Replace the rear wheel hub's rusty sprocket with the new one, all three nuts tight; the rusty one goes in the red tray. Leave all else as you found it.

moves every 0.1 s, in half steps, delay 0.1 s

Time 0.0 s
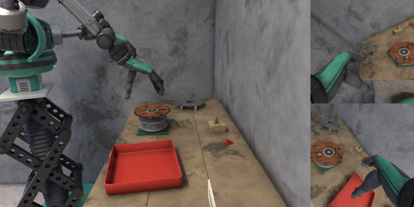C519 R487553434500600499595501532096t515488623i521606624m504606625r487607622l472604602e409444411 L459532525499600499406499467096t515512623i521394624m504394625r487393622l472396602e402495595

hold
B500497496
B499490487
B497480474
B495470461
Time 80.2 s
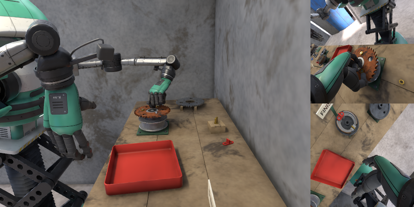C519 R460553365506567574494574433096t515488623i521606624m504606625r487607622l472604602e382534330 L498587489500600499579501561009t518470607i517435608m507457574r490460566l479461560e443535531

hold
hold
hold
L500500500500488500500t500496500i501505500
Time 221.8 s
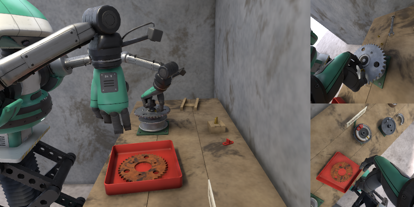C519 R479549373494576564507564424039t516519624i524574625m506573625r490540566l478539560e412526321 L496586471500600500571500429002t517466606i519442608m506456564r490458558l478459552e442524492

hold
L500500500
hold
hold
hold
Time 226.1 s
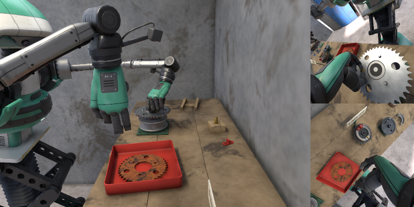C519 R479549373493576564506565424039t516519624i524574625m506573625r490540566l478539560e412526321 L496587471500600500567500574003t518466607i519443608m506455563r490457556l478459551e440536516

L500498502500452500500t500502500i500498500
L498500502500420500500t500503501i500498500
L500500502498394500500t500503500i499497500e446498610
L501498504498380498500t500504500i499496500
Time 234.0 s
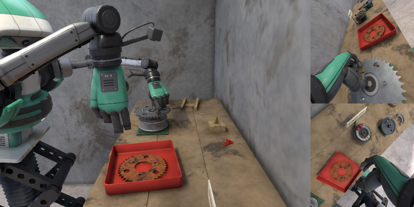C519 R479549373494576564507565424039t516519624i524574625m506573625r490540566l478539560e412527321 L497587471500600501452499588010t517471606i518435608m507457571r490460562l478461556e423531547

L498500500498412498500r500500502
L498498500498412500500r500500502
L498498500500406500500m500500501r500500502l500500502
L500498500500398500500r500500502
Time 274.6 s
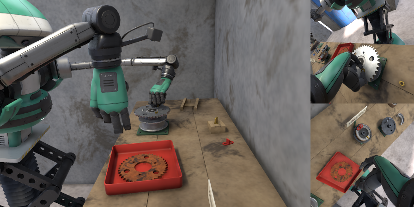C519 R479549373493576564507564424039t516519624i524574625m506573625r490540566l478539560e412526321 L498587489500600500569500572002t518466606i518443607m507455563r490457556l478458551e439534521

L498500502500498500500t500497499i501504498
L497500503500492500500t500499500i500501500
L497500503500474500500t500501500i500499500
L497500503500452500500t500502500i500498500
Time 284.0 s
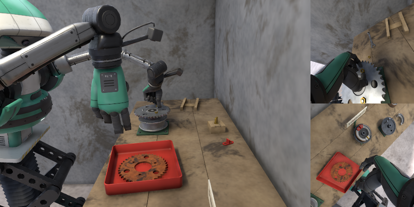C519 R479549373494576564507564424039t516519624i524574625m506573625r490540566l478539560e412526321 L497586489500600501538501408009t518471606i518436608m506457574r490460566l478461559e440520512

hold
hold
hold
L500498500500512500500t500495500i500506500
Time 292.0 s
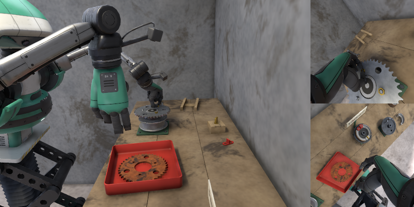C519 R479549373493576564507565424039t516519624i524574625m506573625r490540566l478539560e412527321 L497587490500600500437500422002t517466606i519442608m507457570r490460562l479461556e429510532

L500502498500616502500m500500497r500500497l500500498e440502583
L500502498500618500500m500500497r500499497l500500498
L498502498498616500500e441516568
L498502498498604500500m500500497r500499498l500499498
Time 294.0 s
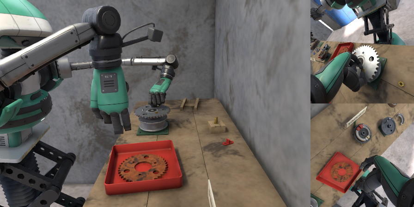C519 R479549373493576564507564424039t516519624i524574625m506573625r490540566l478539560e412526321 L498587489500600500569500572002t517466606i518442608m507455562r490458556l478459551e438534522

hold
hold
L498500500502496500500t501496498i501505498
L498500500500492500500t500499500i500501500
L498500500500474500500t500501500i500499500
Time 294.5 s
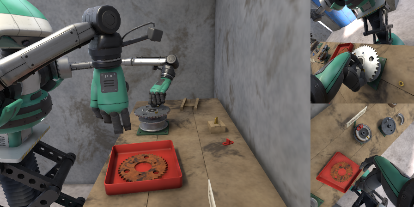C519 R479549373493576564507564424039t516519624i524574625m506573625r490540566l478539560e412526321 L498587489500600501568500573002t517466606i518442608m507455562r490458556l478459551e438534522

L498502502500452500500t500502500i500498500
L500502502500420500500t500503501i499497500e454498588
L500500502500394498500t500504501i499497500
L498498502500380498500t500504500i499496500m500500501r500500501
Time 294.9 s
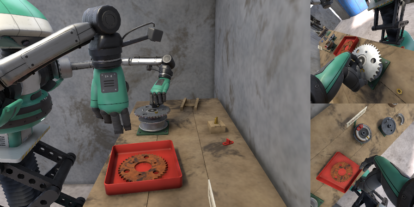C519 R479549373493576564506565424039t516519624i524574625m506573625r490540566l478539560e412527321 L498588490499600502534499594006t517469607i518440608m507455562r490458556l478459551e430534538

L496496501498378498500t501501499e418480594
L498496500498386498500i500497500m500501505r500502503l501502503
L498496498498398498500m500502507r500502506l501502505e443456547
L500500498498406498500m500502508r500500505l500501504
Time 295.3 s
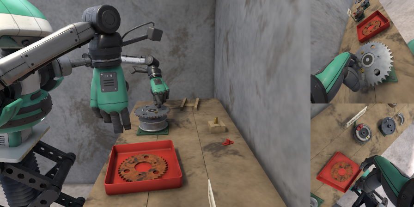C519 R479549373494576564507564424039t516519624i524574625m506573625r490540566l478539560e412526321 L498587490499600502455498589010t517470606i518436608m507456566r490459558l479460553e416529552

L500500500498410498500m500500506r500500503l500500502
L498498500500414498500m500499504r500500502l500500502
L496498501500412500500t500500501r500500502e498484498
L498498500500408500500r500500502
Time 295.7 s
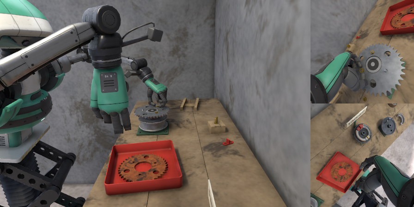C519 R479549373493576564507564424039t516519624i524574625m506573625r490540566l478539560e412526321 L497587490499600501412499547009t518470606i518435608m507456573r490459563l478461556e413522554

L500500500500402500500r500500502l501500502
L502500502502392500500m500500501
L500500500502382500500e562482437
L500498500502376500500r500501501l500500501
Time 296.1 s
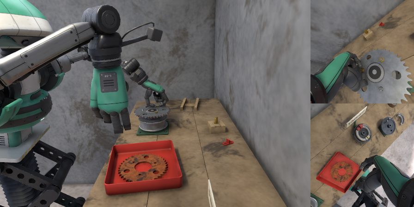C519 R479549373493576564507564424039t516519624i524574625m506573625r490540566l478539560e412526321 L497587490499600500402499479010t518470607i518435608m507456574r490459565l479461559e420520547

L500496500504374499500e570488411
L498498500502376500500
L498498498502376500500
L498500498500376502500e550508403
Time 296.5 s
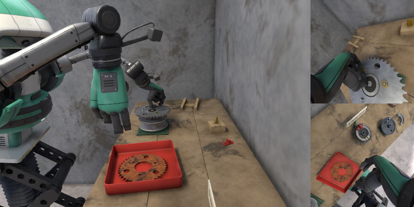C519 R479549373493576564506564424039t516519624i524574625m506573625r490540566l478539560e412527321 L497587490501600500452500412010t518470607i518435608m507456574r490460566l478461559e433521530

L497502497501378504500e538484395
L499498496500396502500e528478406
L499498496502418500500e518496433
L500498500500452500500
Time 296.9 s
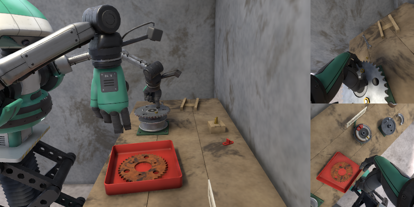C519 R479550373493576564506564424039t516519624i524574625m506573625r490540566l478539560e412527321 L497587489500600500528500404010t518470607i518435608m507456574r490460566l478461559e439518512

hold
hold
hold
hold
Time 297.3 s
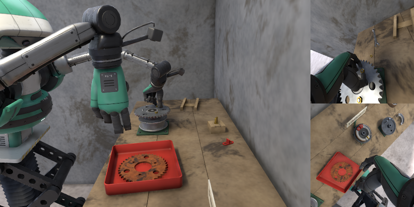C519 R479549373493576564507564424039t516519624i524574625m506573625r490540566l478539560e412527321 L497587490499600500541500409010t518470607i518435608m507456574r490460566l478461559e440519511

L500498500500506500500t500495500i500505500
L500498500500510500500
L498498500500510500500i501505500
L498500500500508500500i501505500
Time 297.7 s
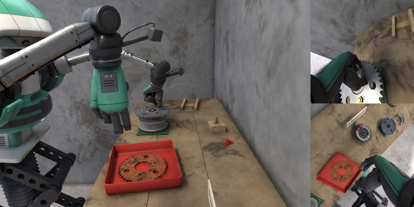C519 R479549373493576564506564424039t516519624i524574625m506573625r490540566l478539560e412527321 L497587489499600500538501408005t518467607i518439608m507456574r490460566l478461559e439519512

L500500502500510500500t500503500i501505500
L500500502500516500500i500505499
L498500502500536500500t500499498i500502498e492482518
L498500500500560500500t500496498i500503498m500500498r500499498l501500499
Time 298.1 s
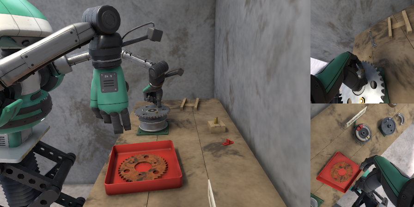C519 R479549373493576564507564424039t516519624i524574625m506573625r490540566l478539560e412527321 L497587490500600500528500404004t518469607i518443608m507456574r490460566l478461559e438517514

L500500500500586500500m500500497r500500497l501500497e474462549
L500500502500606502500t500495498i501505498m500500497r500500497
L498500502500616502500m500500497r500500497l500500497
L498502502500616502500t500494497i501507497m500500497r500500497e449478583
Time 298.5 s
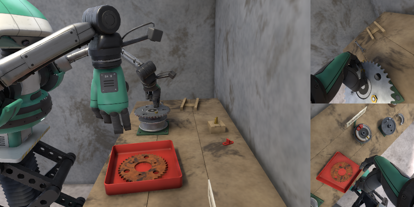C519 R479549373493576564507565424039t516519624i524574625m506573625r490540566l478539560e412526321 L497587490499600501466500406002t518467607i518443608m507456571r490460563l479461557e432511527

L498502500498616500500m500500497r500500497l500500498
L498502500498618500500
L498502498498618500500t500493496i501508496m500500497r500499497l501499498e435514586
L498502498500616500500
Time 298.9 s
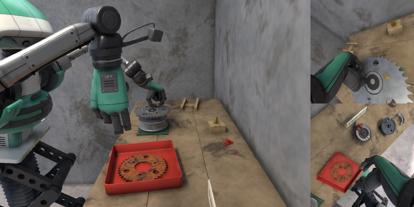C519 R479549373493576564506565424039t516519624i524574625m506573625r490540566l478539560e412527321 L498587490499600500408500461002t518466606i518443608m507456568r490460560l479461554e420510544

L498502498500606500500i502509496m500500497r500499498l500499498
L496504499498594502500e469522536
L498504498498584502500t501494497m500500497r500499498l500499498
Re498500500 L497502497498580500500e492542520
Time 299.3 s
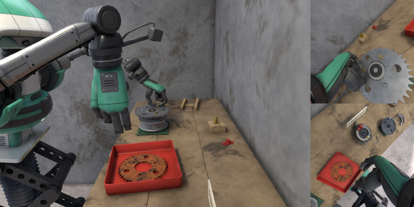C519 R479549373493576564506564424039t516519624i524574625m506573625r490540566l478539560e412527321 L498587490499600501405499531001t517465606i519442608m507456565r490459558l478459552e413514552

L497502497498580500500e500568518
L497502497498582500500i501509495m500499499r499499499e514582507
L497502497498590502500e525582492
L498502498498598502500
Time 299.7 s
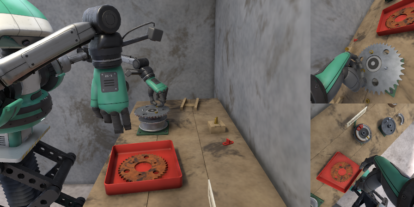C519 R479549373493576564507564424039t516519624i524574625m506573625r490540566l478539560e412526321 L498587490500600501436499577002t517466606i519442609m507455563r490458556l478459551e416529553

L498502498498608502500
L498502498498614502500
L498502498498618502500
L498504498498616502500e576504391
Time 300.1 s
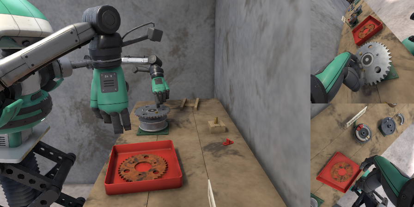C519 R479549373494576564506564424039t516519624i524574625m506573625r490540566l478539560e412527321 L498587490500600501507499600002t517466606i519442609m507455562r490458556l478458551e428536540

L498502498500602502500
L498502500500582502500
L498502500500550502500
hold
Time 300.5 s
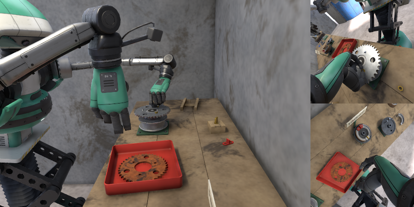C519 R479549373494576564507564424039t516519624i524574625m506573625r490540566l478539560e412526321 L498587489500600500562500578002t517466606i519442608m507455562r490458556l478458551e437535525

hold
hold
hold
L500502502500498500500t501496498i501505497e498494502
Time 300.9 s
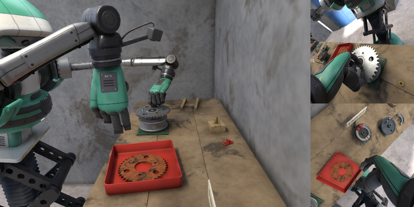C519 R479549373493576564507564424039t516519624i524574625m506573625r490540566l478539560e412526321 L498587489500600500569500572002t517466606i519442608m507455562r490458556l478458551e438535522

L500502502500492500500t500499500i500501500
L500502502500474500500t500501500i500499500
L500502502500450500500t500502500i500498500
L500502502500418500500t500503500i500497500e454500590
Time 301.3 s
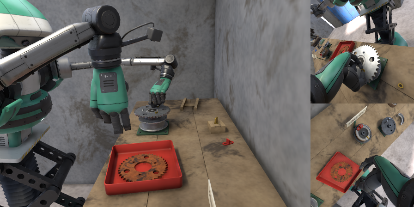C519 R479549373493576564507565424039t516519624i524574625m506573625r490540566l478539560e412526321 L498587489500600501556499583004t517467606i519441608m507455562r490458556l478458551e436535527

L498500502498392500500t500504500i499497500
L497498503498380500500i499494500m500501504r500502502l500501502e421488607
L498496500498378498500i499495500m500501506r500502506l500502505
L498496498498386498500m500500506l500501504e431470568
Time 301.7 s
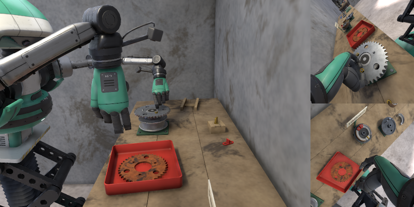C519 R479549374494576564507564424039t516519624i524574625m506573625r490540566l478539560e412526321 L498588490499600502482498598010t517471606i518436608m507456566r490460558l478460553e422533547

L498498498498396498500i500500499m499500506e445458547
L498498500498406498500m499500505r500500502l501500502
L498498500498412498500i500501500m500501505r500500502
L498500500500414498500m500500502
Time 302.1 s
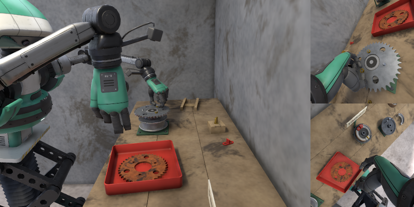C519 R479549373493576564507565424039t516519624i524574625m506573625r490540566l478539560e412526321 L498587490499600501424499565010t517471606i518435608m506456573r490460563l478460556e413525554

L498498500500412500500m500500502r500500502l500500502e498482498
L500498500500406500500r500500502
L500498500500400500500r500500502l500500502
L500498500502392498500
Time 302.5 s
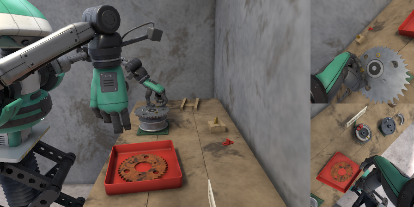C519 R479549373493576564507564424039t516519624i524574625m506573625r490540566l478539560e412526321 L497587490499600500400499507010t517471606i518435608m506457574r490460565l478460558e415522552

L500498500502382498500r500500501
L500498500502376500500l501501501e569486423
L500498500502376500500
L498500500502376502500
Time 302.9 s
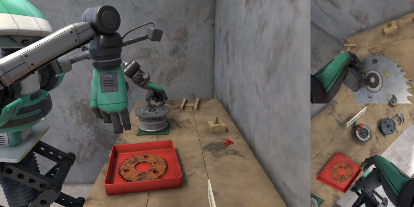C519 R479549373494577564507564424039t516519624i524574625m506573625r490540566l478539560e412526321 L498587490500600499427500432010t517471606i518435608m506457574r490460566l479461560e427520539

L498502498502376502500e561516405
L498500498500376502500e552502401
L498500498500380502500e539484399
L498498498500396502500e528484412
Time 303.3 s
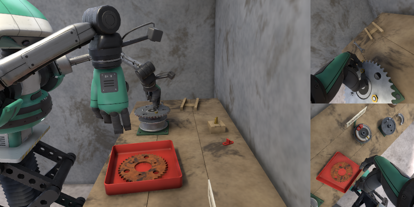C519 R479549373493576564506564424039t516519624i524574625m506573625r490540566l478539560e412527321 L497587490500600500504500400010t517471606i518435608m506457574r490460566l479461560e437520520

L499496496502418500500e517492431
L498498498500452500500
hold
hold
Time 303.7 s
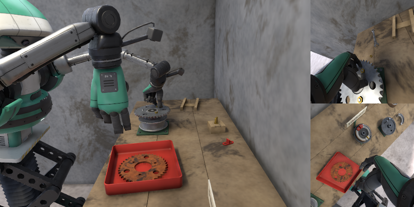C519 R479549373493576564507564424039t516519624i524574625m506573625r490540566l478539560e412526321 L497587490500600500541500409010t517471606i518435608m506457574r490460566l479461560e440519511

L500500500500500500500
hold
hold
L500500500500514500500t500495500i500505500
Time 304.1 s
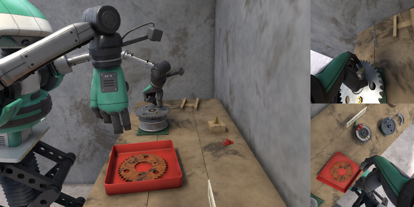C519 R479549373493576564507564424039t516519624i524574625m506573625r490540566l478539560e412526321 L497587490500600500541501409010t517471606i518435608m506457574r490460566l479461560e440520511

L500500500500524500500
L498500502500522500500i501505500
L498500500500512500500i501506499
L500500500500506500500t500503500i501505500
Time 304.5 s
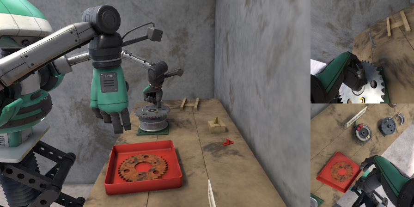C519 R479549373493576564507564424039t516519624i524574625m506573625r490540566l478539560e412526321 L497587490500600500530500404003t517467606i518440608m506457574r490460566l479461560e439518513

L500500502500506500500i500503500
L500500500500510500500t501495497i501506496m500500499r500500499l500500499
L500500500500516500500t501486494i502512492m500500497r500500497l500500497
L500500500500536500500t502481490i503516488l501500497
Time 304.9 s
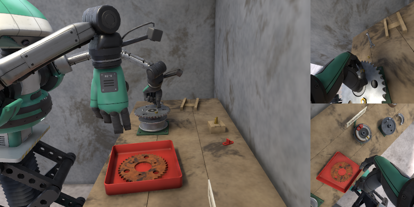C519 R479549373493576564507564424039t516519624i524574625m506573625r490540566l478539560e412526321 L497587490500600500522500403002t518467606i519443608m506456573r490460565l479461559e438518515

L500500500500558502500m500500497r500500497e481472533
L500500502500584502500t502481490i503519488m500500497r500500497l501499497
L500500502500600502500m500500497
L498500502500608500500i503519487m500500497r500500497l500500498e457472573
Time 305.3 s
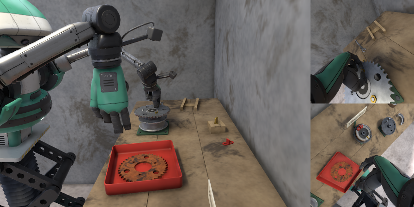C519 R479549373493576564507565424039t516519624i524574625m506573625r490540566l478539560e412526321 L497587490499600500469500405001t517466606i519443609m506456569r490460561l479460555e434512524

L498502502500608502500t503481489m500500497r500499497l500500498
L498502500500610502500
L498502500498610502500m500500497r500499497l500499498e442506582
L498502500498610500500
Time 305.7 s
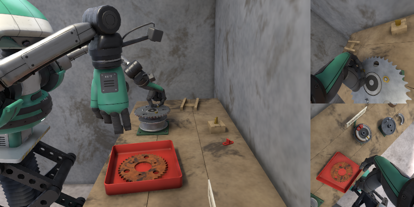C519 R479549373493576564506565424039t516519624i524574625m506573625r490540566l478539560e412527321 L498587490499600501417500445002t518466607i519443609m506456566r490459559l479460553e426510536

L496502501498608500500e446516563
L496504499500602500500m500499498r500499499l500499499
L496504499500594500500
L496502499498588500500
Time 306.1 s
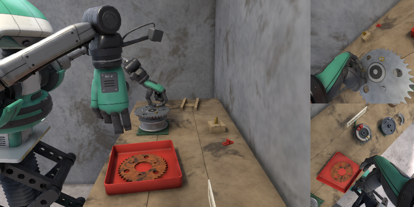C519 R479549373493576564506565424039t516519624i524574625m506573625r490540566l478539560e412527321 L498587490500600501403499522002t518466607i518442609m506455563r490458557l478459551e414514551

L498502498498582500500r499499499l500499499
L497502497498580500500e501556514
L497502497500584502500e515578505
L498502498498590502500
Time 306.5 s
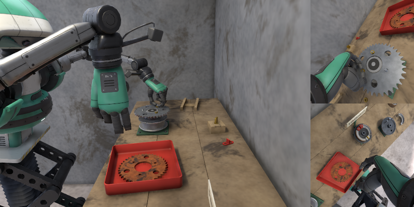C519 R479549373493576564507564424039t516519624i524574625m506573625r490540566l478539560e412526321 L498587490500600501431499572002t517466607i518442609m506455563r490458556l478458551e414524554

L496502499498590502500
L498502498498580500500
L498502498498572500500
L498502498498570502500
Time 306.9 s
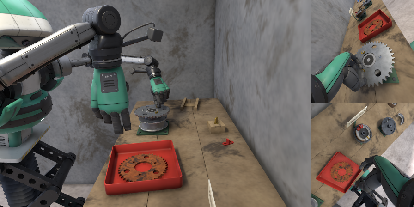C519 R479549373493576564507564424039t516519624i524574625m506573625r490540566l478539560e412526321 L498587490500600501480499598002t517466607i518442609m506455563r490458556l478458551e421533548

L498502498500566502500
L498502498500562500500
L498502498500556500500
L498502500500550502500e536498449
